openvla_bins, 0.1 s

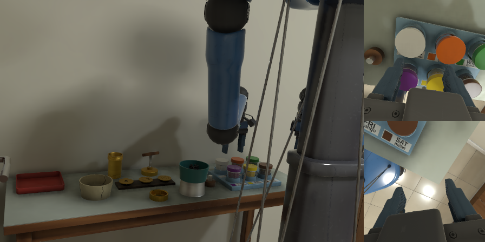R 460 117 1349, -10 94 33, 42 -26 87, 66. L 208 117 1395, -7 98 20, 90 -2 44, 66. Base. Camera 488, 8 -98 -19

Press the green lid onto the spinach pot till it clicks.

128 128 128 128 128 128 180 115 125 117 132 128 128 178 128 128 128
